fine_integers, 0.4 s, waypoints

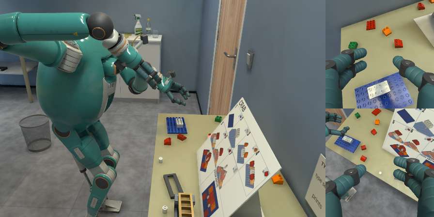R 420 -397 1155, 51 43 -75, 64 -77 0, 43, tips 0 -31 146, 12 30 147, -12 30 147. L 519 -76 962, 83 -1 -56, -16 -96 -22, 41, tips 0 30 146, 12 -28 147, -12 -29 147. Base. Camera 571 -1166 1422, -13 90 -43, 99 15 2
41955,-39686,115538,-25660,-9301,-9715,4342,0,-3073,14562,1152,2987,14657,-1151,2971,14651,51885,-7624,96217,-26478,3778,-14021,4131,0,2980,14580,1152,-2841,14671,-1151,-2882,14670,0,0,0

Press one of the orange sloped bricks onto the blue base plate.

41966,-39693,115508,-25662,-9302,-9711,4342,0,-3073,14562,1152,2987,14657,-1151,2971,14651,51903,-7652,96142,-26488,3805,-14015,4108,0,2951,14623,1152,-2835,14666,-1152,-2914,14663,885,-1791,294
